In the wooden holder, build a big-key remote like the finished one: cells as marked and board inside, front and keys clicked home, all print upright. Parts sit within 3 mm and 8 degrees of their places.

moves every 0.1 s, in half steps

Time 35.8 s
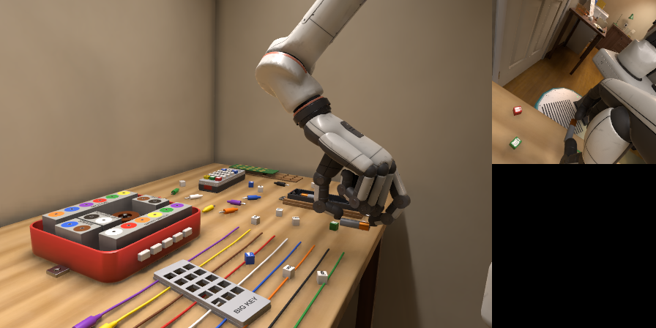C512 R548561399501600501588500452025t523535655i524599656m509564589r486560579l469560572e574429358

B532483500
B541478500
B548474500
B553471500
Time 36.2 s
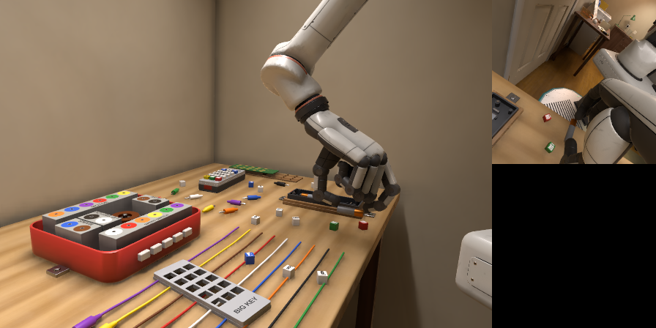C512 R551561418501600501588500452025t523535655i524599656m509564589r486560579l469560572e577429377

B554471500
B552472500
B547475500
B540478500
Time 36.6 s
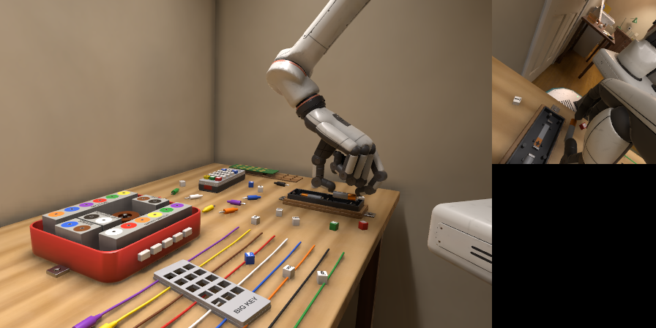C512 R555561444501600501588499452025t523535655i524599656m509564589r486560579l469560572e581429403

B529484500
B518490500
hold
hold
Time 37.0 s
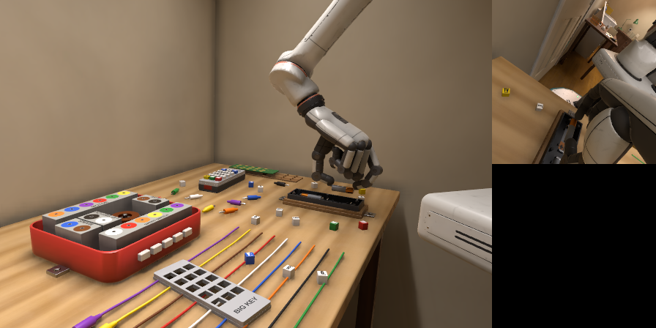C512 R556561454501600500588499452025t523535655i524599656m509564589r486560579l469560572e582429412

hold
hold
hold
hold
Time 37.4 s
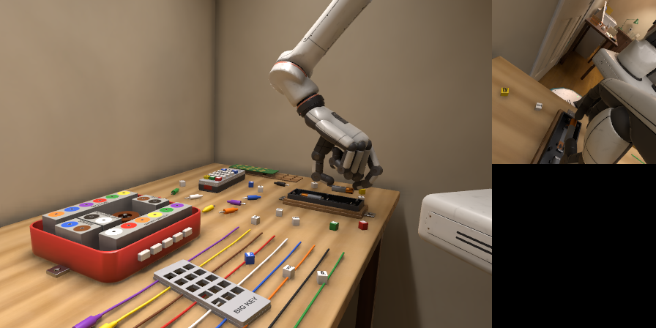C512 R556561453501600501588499452025t523535655i524599656m509564589r486560579l469560572e582429412

hold
R502506498
R502514498
R502516498
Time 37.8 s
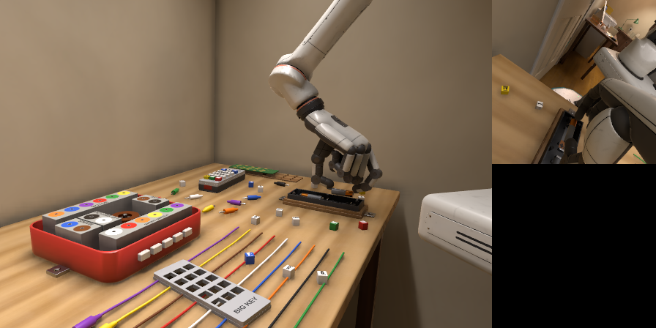C512 R556563453501600501588499452025t523535655i524599656m509564589r486560579l469560572e581430413

R502512498
hold
hold
hold
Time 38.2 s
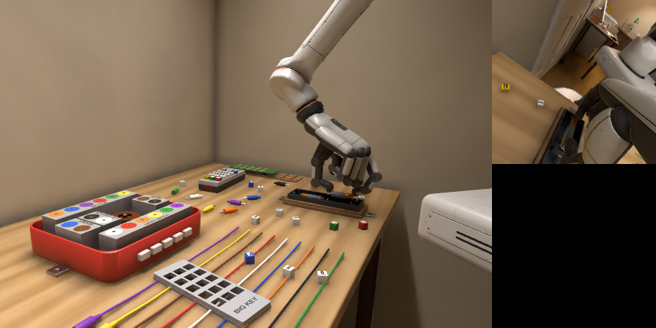C512 R556565453501600501588499452025t523535655i524599656m509564589r486560579l469560572e581430413

R498504500500504502500
R494508500502506504500
R496508498502504504500
R498506498
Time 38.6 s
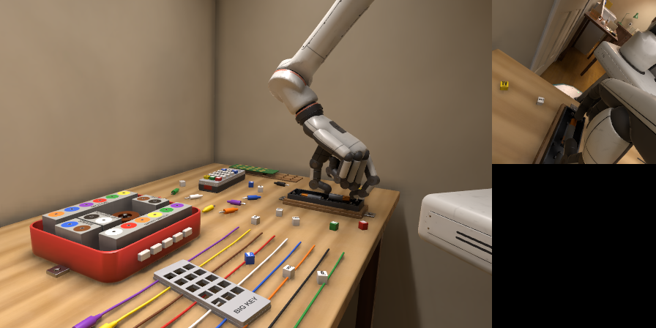C512 R555566453499600502586501449025t523535655i524599656m509564589r486560579l469560572e580431414

R500508500500500502500
R502506500t502512496i501490497r500501500
R504504498
hold
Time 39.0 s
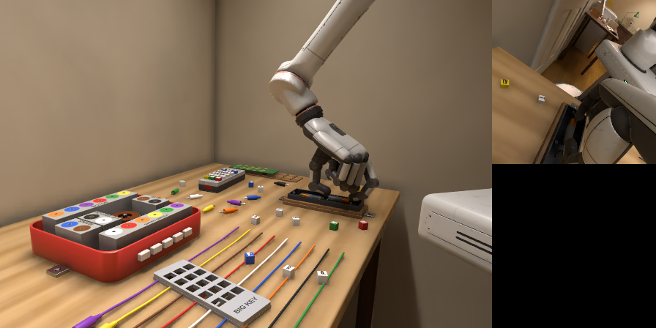C512 R555568453499600502586502449025t524535655i524599656m509564589r486561579l469560572e580431414

hold
R502502500
hold
hold
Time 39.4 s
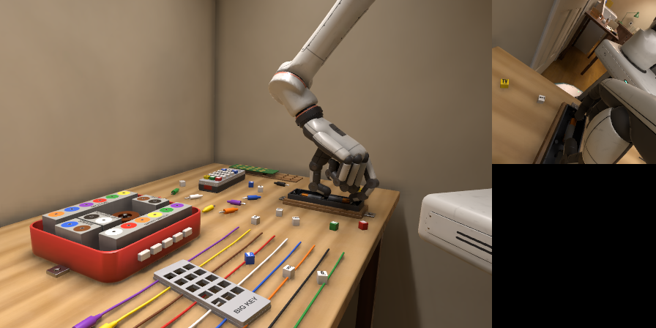C512 R555568453499600502586502449025t524535655i523599657m509564589r486561579l469560572e580432414

R502498500t501510497i501491498
R502496500t501504499i501496499
R502494498t500499500i500501500
R502492498
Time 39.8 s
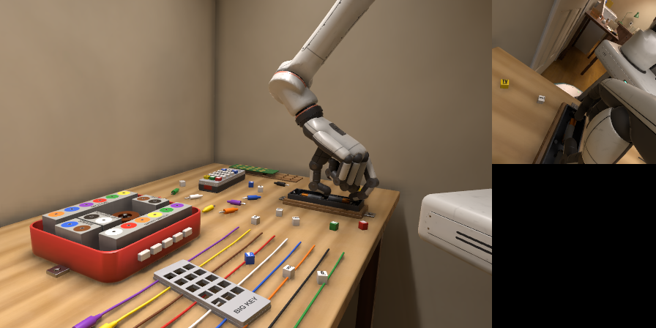C512 R555567453499600502586502449025t524535655i524599657m509564589r486561579l469560572e580431414

R502490498t499497500i499503500
R500488500t499497500m500499505r500498503l501498503
R490492508500498502500m500498510r500496505l500498505
R478496516502496502500m500497511r500497509l501497508
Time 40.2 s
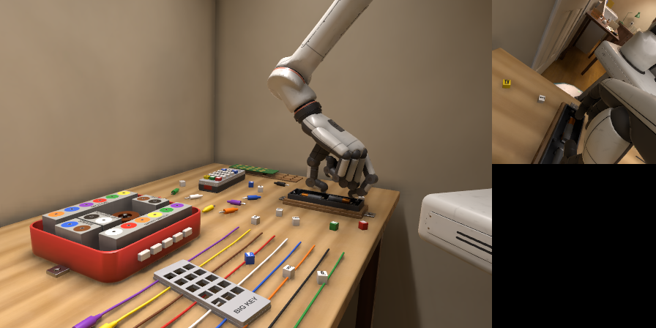C512 R553566454498600502587503450028t523532655i523602657m509562596r486558583l469558576e580431414

R472498518m500499510r500499505l500499505
R474500516502498502500m500500506r500500503l500500504
R486508510m500501504r500500503l500500502
R498516504l501500502
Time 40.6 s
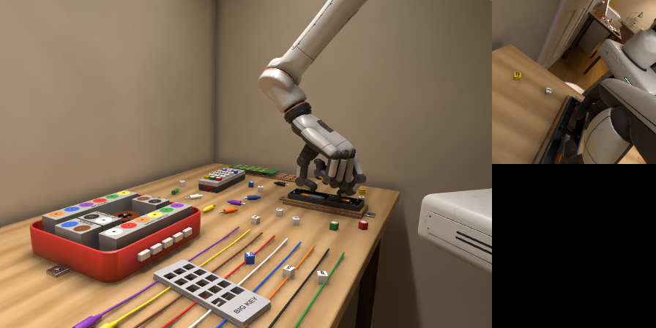C512 R548567457498600503587503451028t523532655i523601656m509562604r486557589l469557581e578434415

R504524500r500500503l501500502
R504530498r500500503l501500502
R502524498r500500503
Rl500499501
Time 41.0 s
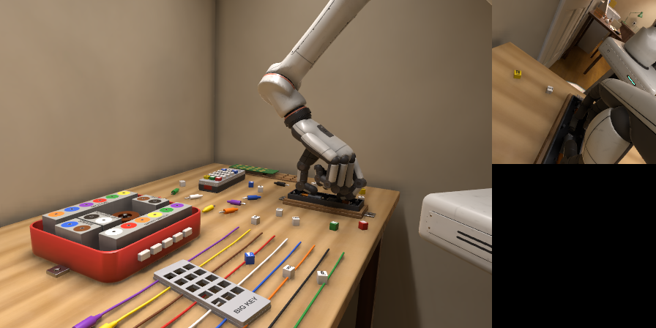C512 R548569457498600503587503451027t523532654i524600653m509562605r486557593l470557583e576435416

Ri499502504l500499501
Ri499503505
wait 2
Rt501499501i499504506
hold
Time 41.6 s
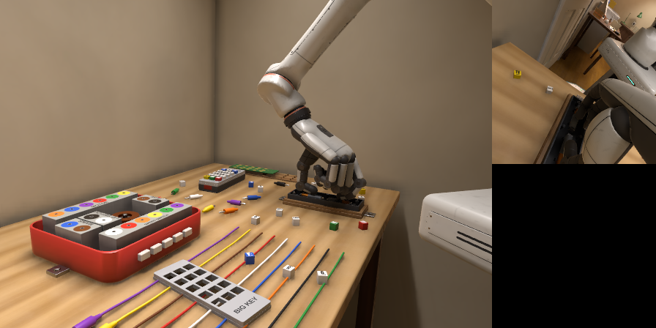C512 R548569457498600503587503451027t523532654i524599654m509562605r486557593l469556584e576435416

Ri499505507
Ri498506507
Rt500499501
Ri498507507
Ri498508507
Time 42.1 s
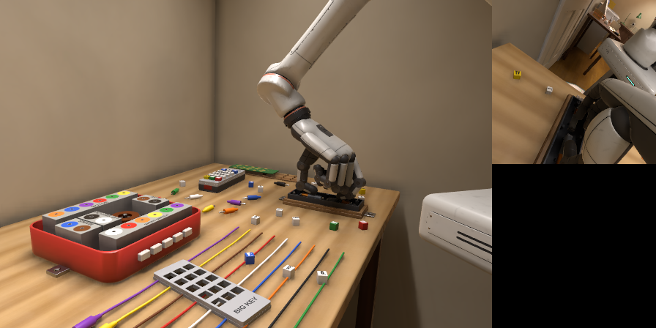C512 R548569457499600502587502451028t523532655i524599655m509562605r486557593l469556584e576435416

hold
Ri498509507
hold
Ri498510507
hold
Rt500501500i498511508
hold
hold
Ri498511508
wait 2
Ri498512507
hold
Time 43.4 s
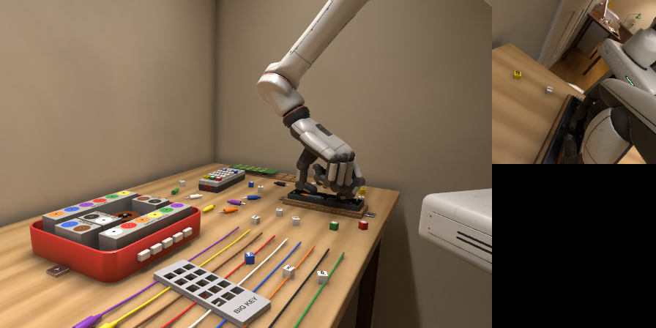C512 R548568457499600502587502451028t523532655i523600656m509562605r486557593l469556584e576436416

hold
Ri498513507
hold
hold
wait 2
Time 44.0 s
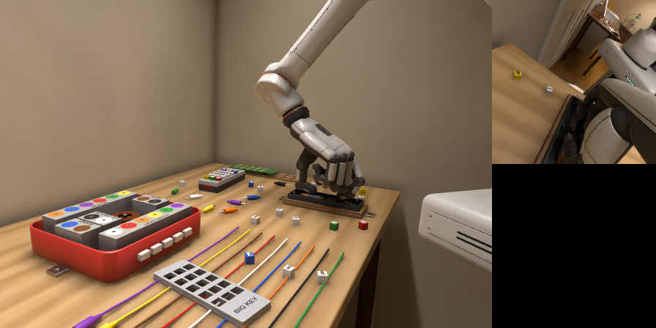C512 R548568457499600502587502451028t523532655i523601656m509562605r486557593l469556584e576436416

hold
hold
hold
Ri498513507
hold
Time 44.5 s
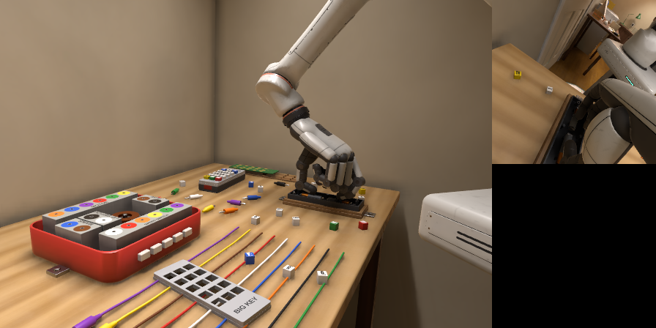C512 R548568457499600502587502451028t523532655i523601656m509562605r486557593l469556584e576436416

hold
hold
hold
hold
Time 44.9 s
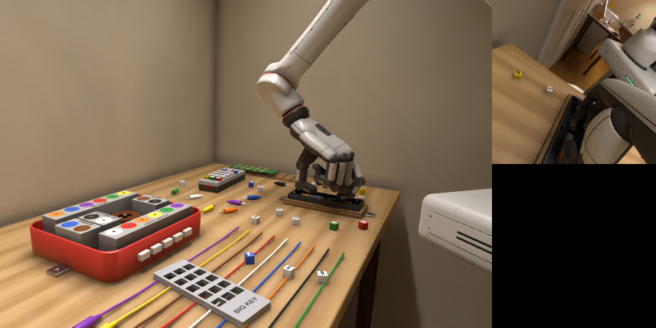C512 R548568457499600502587502451028t523532655i523601656m509562605r486557593l469556584e576436416

hold
hold
hold
hold
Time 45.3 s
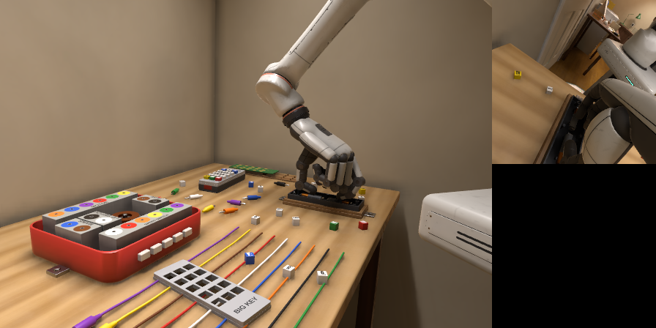C512 R548568457499600502587502451028t523532655i523601656m509562605r486557593l469556584e576436416

hold
hold
Ri498513507
hold
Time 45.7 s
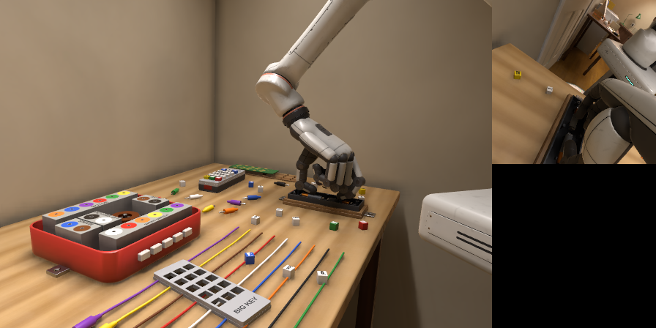C512 R548568457499600502587502451028t523532655i523602656m509562605r486557593l469556584e576436416

hold
hold
hold
hold
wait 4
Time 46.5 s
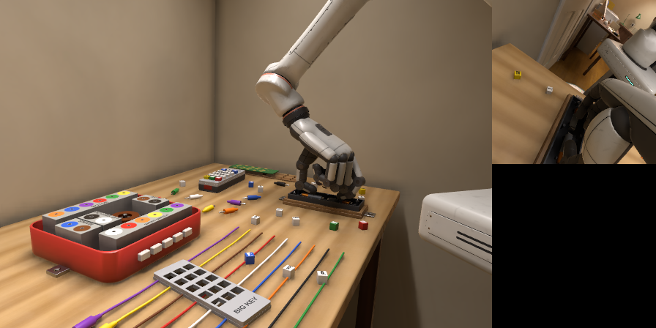C512 R548568457499600502587502451028t523532655i523602656m509562605r486557593l469556584e576436416

hold
hold
hold
hold
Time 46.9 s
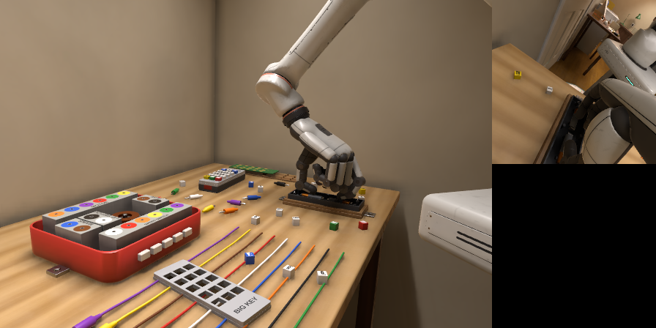C512 R548568457499600502587502451028t523532655i523602656m509562605r486557593l469556584e576436416

hold
Ri498512507
hold
hold
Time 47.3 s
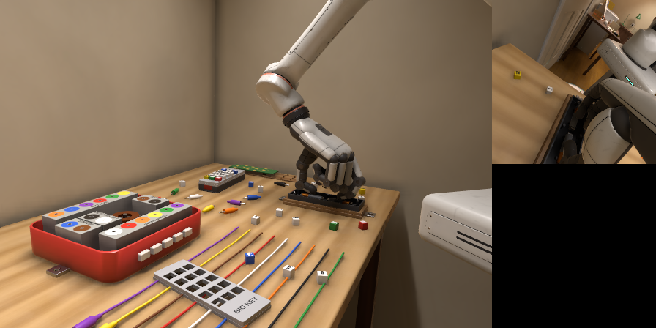C512 R548568457499600502587502451028t523532655i523602656m509562605r486557593l469556584e576436416

Ri498511507
hold
hold
hold
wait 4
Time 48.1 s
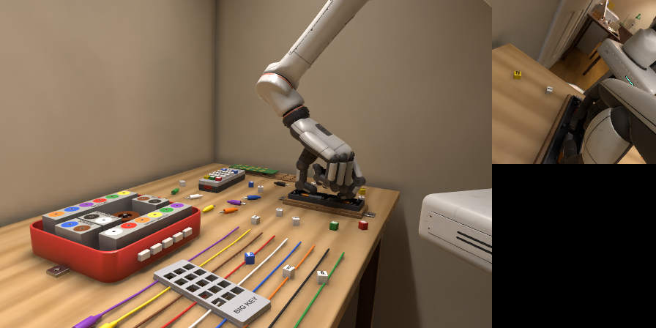C512 R548568457499600502587502451028t523532655i523602656m509562605r486557593l469556584e576436416

hold
Ri498510507
hold
hold
R504524500
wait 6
Ri498510507
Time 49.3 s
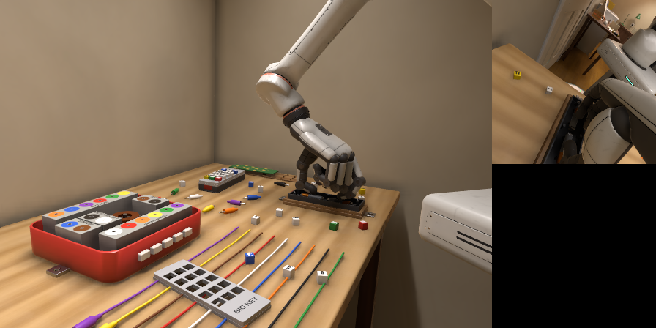C512 R548568457499600502587502451028t523532655i523602656m509562605r486557593l469556584e576436416

hold
hold
hold
hold
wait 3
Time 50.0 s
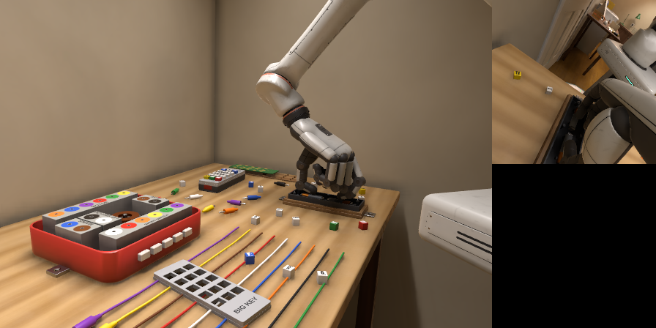C512 R548568457499600502587502451028t523532655i523602656m509562605r486557593l469556584e576436416

Ri498509507
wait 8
Ri498510507
hold
hold
hold
hold
hold
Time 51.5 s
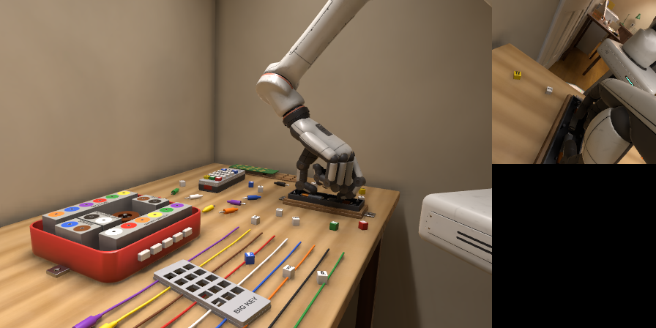C512 R548568457499600502587502451028t523532655i523602656m509562605r486557593l469556584e576436416

hold
hold
hold
hold
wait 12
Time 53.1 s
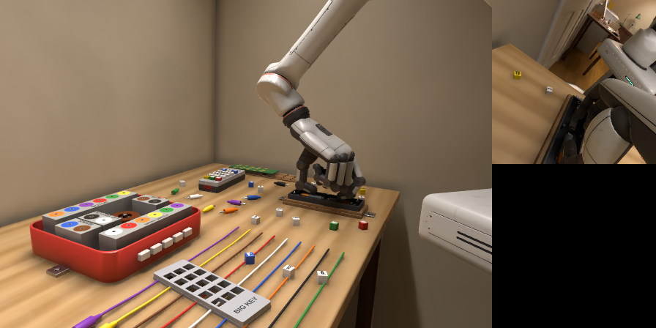C512 R548568457499600502587502451028t523532655i523601656m509562605r486557593l469556584e576436416

hold
hold
hold
hold
hold
Ri498511507
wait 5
R504506500
R504492498
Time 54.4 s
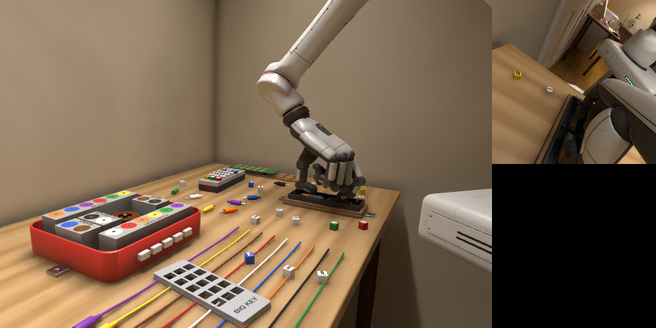C512 R548568457499600502587502451028t523532655i523602657m509562605r486557593l469556584e576435416

R512492492504500502500
R518496486506500498500i499506502
R526500478510500494500i500501500
R532502474512502490500t500499500i500498498
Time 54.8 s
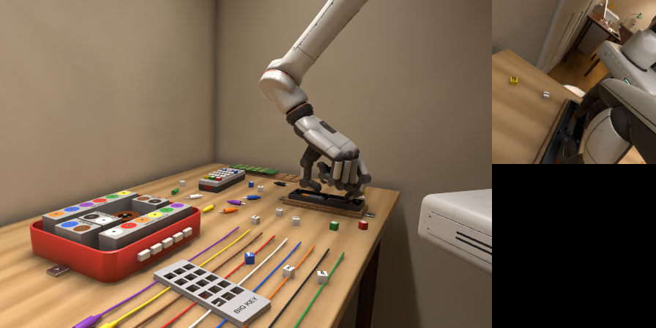C512 R551566455502600506587502451032t523532655i522610662m509562605r486557593l469556584e578433413

R528504478510502490500i501496497
R516504488506500494500i501494496
R508502494i501494497
Ri501496498l501500501
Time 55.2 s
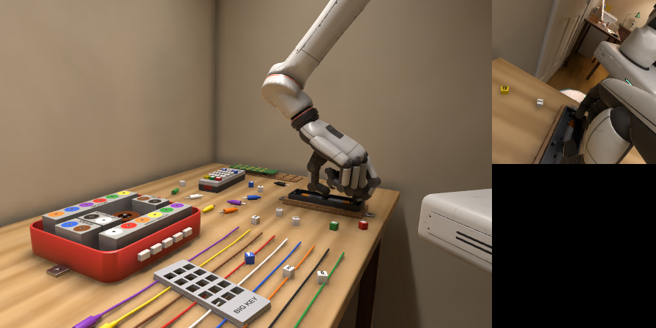C512 R555567452507599512587500451030t523532655i523604658m509562605r486557593l469556584e578431411

hold
Ri500499499
Rt500502500i500497499
R502500502496500502500t500504501i501496499r500500499l500500499
R502500504492500504500t500502500i500498500r499500500l500499500
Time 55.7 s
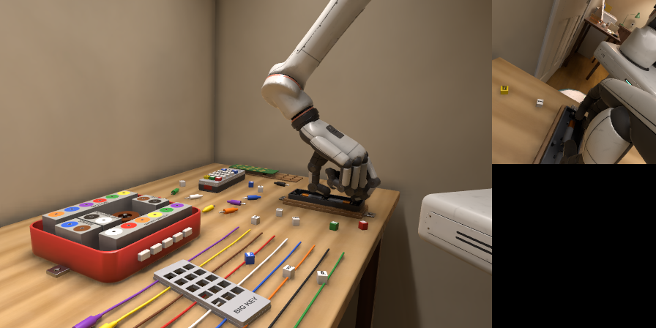C512 R555567452506599510587500451026t523533655i523600656m509562605r486557593l470556585e578432412

R502500502494500504500t500503499i500496499m500500499r500500499l500500499
R502502498t501507497i501492497m500500495r500500496l500500497
R504504498t500499500i500501500m500500501r500500501l501500500
R504506498l500500501
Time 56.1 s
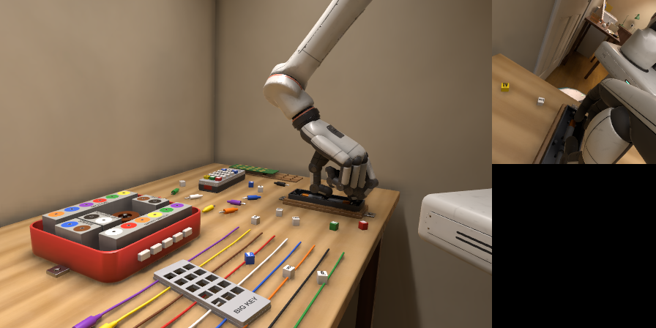C512 R555568452504600507587500451018t524538654i524594654m509562602r486557591l470556583e578432413

Rm500500503
R502500500m500500501
Rt500499500
R502500500
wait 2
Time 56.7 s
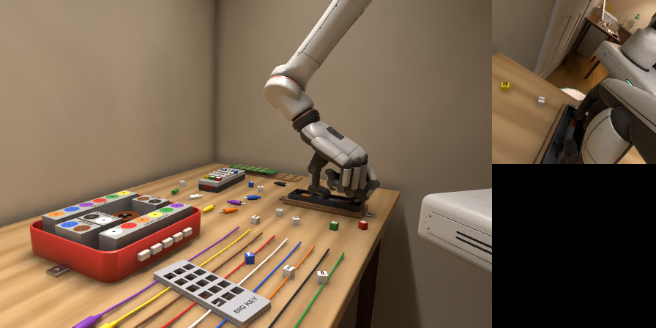C512 R555569452504600507587500451025t523534655i524599656m509562606r486557594l469555585e578432413

Rt500505500i500498500
Rt501507500i501495500
hold
Rt500501499i500499499
Rt500503498i500497498m500500497r500500498l501500498
Rt500505498i500496498m500499495r500500496l501501496
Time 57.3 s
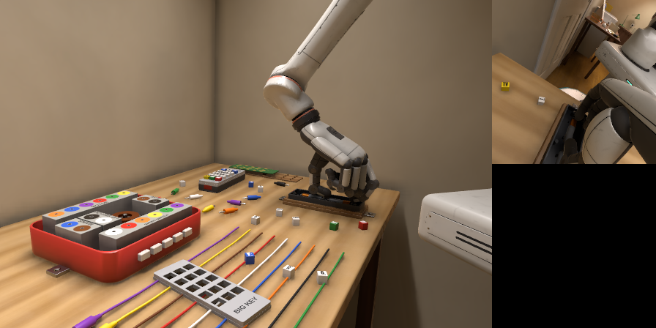C512 R555569452504600508587500451024t523535655i524598656m509562604r486557593l470556584e578432413

Rr500500496
Rm500500495r500500496l501501496
Rm500500495r500500496l501501497
Rr500500496l501501497
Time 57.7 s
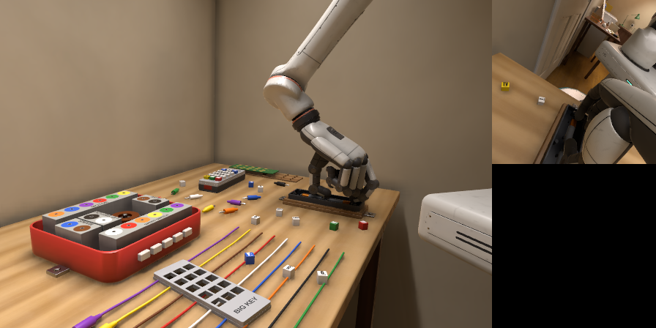C512 R555569452504600507587500451023t523535655i524598656m509562597r486557587l470557579e578432413

R502502498m500500496r500501496l500501497
Rm500500496r500501496l500501497
hold
Rm500501496r500501496l500501497
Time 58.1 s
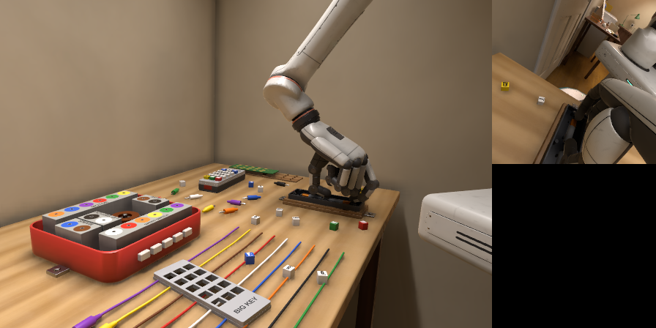C512 R555569452504600508587500451023t523535655i524598656m509561593r486558583l470558575e578432413

hold
hold
Rm500502498r499502498l500501498
hold
hold
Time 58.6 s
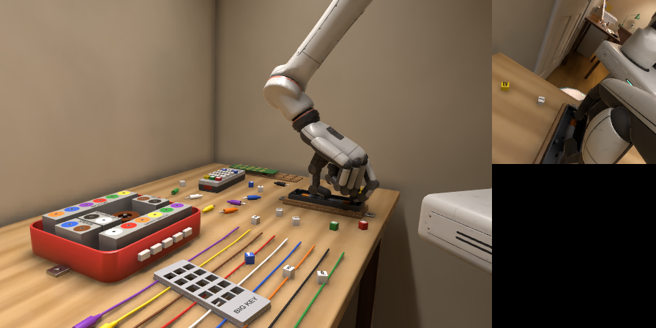C512 R555569452504600508587500451025t523535655i524598656m509564589r486560580l469560572e578432413

hold
R504500500
Rt501510497i501491497m500499502r500500501l501499502
R504502500t502520493i503482493m500499503r500500503l501498503
Rt504531487i506472487r500500502l501499502
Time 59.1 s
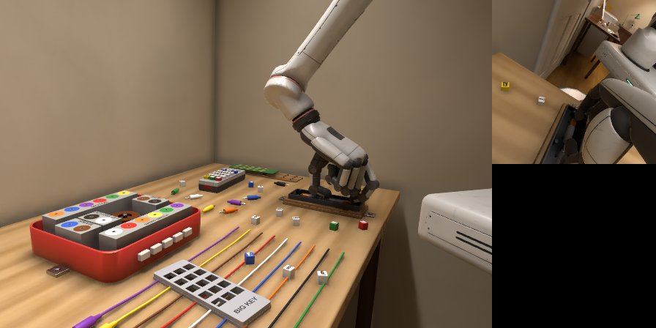C512 R555569452504600508587500451024t523535655i524598656m509563591r486560581l469559573e578432413

R502504500t504534485i506470485m501500500r500501500l501500500
R502506500498500498500m500500498r500501498l500501499
R502506502496498496500i503469484l500501498
R502506500496500494500
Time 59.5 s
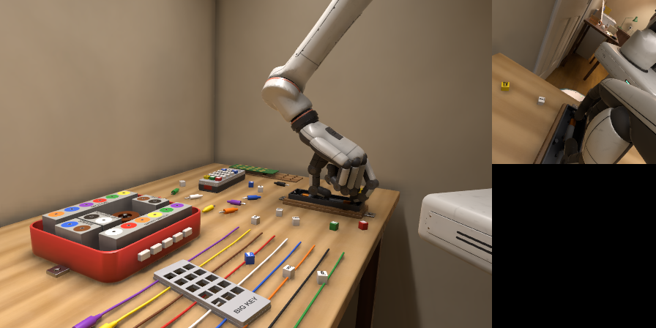C512 R555569452506600506587497451024t523535655i524598656m509563590r486561580l469559573e577433414

R500506500494500490500m500501499r499501499
R500504500494500488500
R508504494492502486500t505531487i502489498
R516502490492502486500t504528489i499498505r500500499
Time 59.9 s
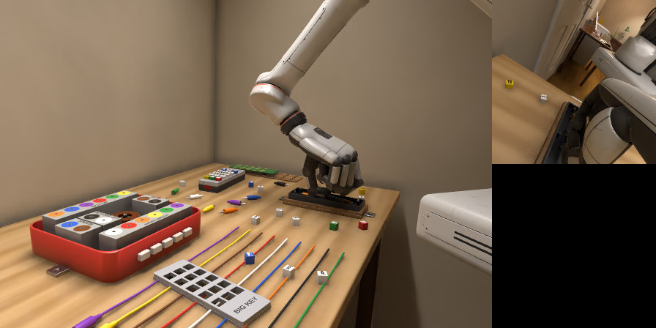C512 R553569454513599503587490451000t524548651i529568642m509564589r485561580l469560572e572438416

R518502488t504528489i500498504
Rt504528486i500495500
Ri501494498
R504498498500500500500i500495497
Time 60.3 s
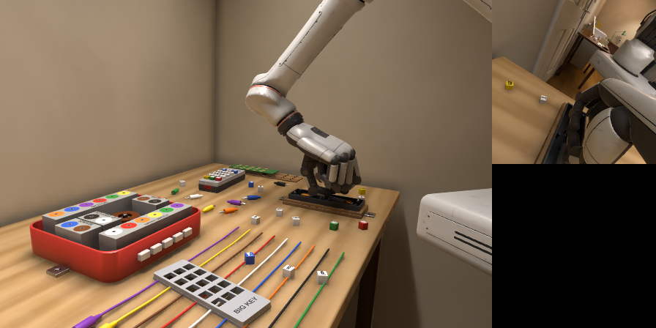C512 R552568454516599501586486452000t524550653i530567647m509564589r486561579l469560572e571440417

Rt505527484i499497498
Rt506533483i502486493
Rt505531484
Rt505531483i503484492
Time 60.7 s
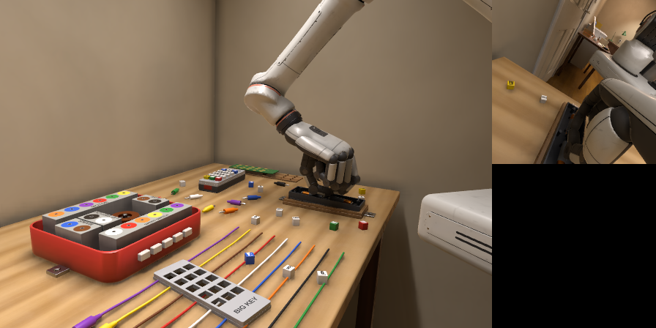C512 R552568455516599501587486452000t524554654i528570651m509564589r486561579l469560572e571440417

Rt506532481i504483489
Ri504482488
R522508486496502498500r501500500l499500500
R532512480494502494500t505531481i504484488m500500499r501501499l499500499
